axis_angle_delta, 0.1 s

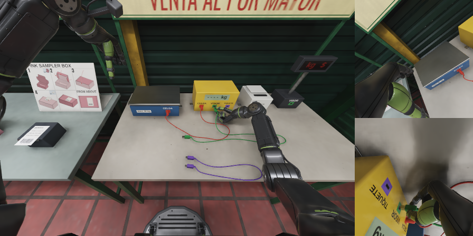R 662 -250 843, 69 72 -6, -11 2 -99, 1, tips 15 34 125, 17 57 126, 7 45 63, -10 43 56, -22 42 51. L 545 221 1158, 0 0 -100, -100 0 0, 96, tips 15 12 123, 21 -106 124, 4 -106 125, -13 -107 122, -28 -104 102. Base. Camera 105 0 1342, 70 0 -71, 0 -100 0

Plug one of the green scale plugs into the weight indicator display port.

right position: 0.0 0.0 0.0; rotation: 0.56 -0.04 -0.83 0.5; gripper: 0.0; thumb: 0.1 1.6 -0.5; index: 0.2 -1.6 -0.6; middle: 0.0 -0.1 0.0; ring: 0.0 -0.1 0.0; little: 0.1 -0.1 0.0
left position: 0.0 0.0 0.0; rotation: -0.98 0.18 -0.05 0.1
base: 0.0 0.0 0.0
